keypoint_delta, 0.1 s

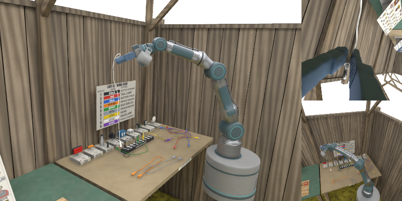R -176 93 1286, -90 41 -13, 15 1 -99, 10. Base. Camera 1619, 1 23 97, 100 -5 0

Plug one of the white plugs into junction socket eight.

R500500500500501495499501504 B500500500
